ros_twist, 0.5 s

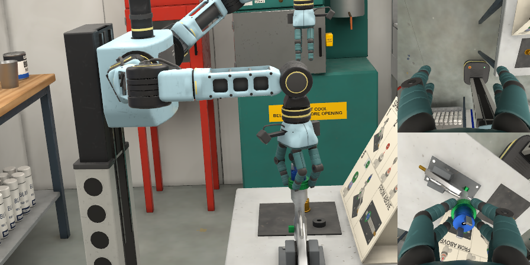R 493 -471 191, 0 1 -100, -56 83 1, 23, tips 19 -19 130, 19 20 131, -19 20 130, -19 -20 130. L 496 223 344, 0 0 -100, 0 -100 0, 112, tips 19 66 131, 19 -66 131, -19 -66 131, -19 66 131. Base. Camera 552 -1808 693, -19 94 -28, 98 17 -7

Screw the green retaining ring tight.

right_twist: {linear: {x: 0.000, y: 0.000, z: 0.000}, angular: {x: 0.00, y: 0.01, z: -1.52}}
right_gripper: {position: 0.008}
right_thumb: {thumb_x: 0.000, thumb_y: 0.000, thumb_z: 0.000}
right_index: {index_x: 0.000, index_y: 0.000, index_z: 0.000}
right_middle: {middle_x: 0.000, middle_y: 0.000, middle_z: 0.000}
right_ring: {ring_x: 0.000, ring_y: 0.000, ring_z: 0.000}
left_twist: {linear: {x: 0.000, y: 0.000, z: 0.000}, angular: {x: 0.00, y: 0.00, z: 0.00}}
left_gripper: {position: 0.112}
left_thumb: {thumb_x: 0.000, thumb_y: 0.000, thumb_z: 0.000}
left_index: {index_x: 0.000, index_y: 0.000, index_z: 0.000}
left_middle: {middle_x: 0.000, middle_y: 0.000, middle_z: 0.000}
left_ring: {ring_x: 0.000, ring_y: 0.000, ring_z: 0.000}
cmd_vel: {linear: {x: 0.000, y: 0.000}, angular: {z: 0.000}}
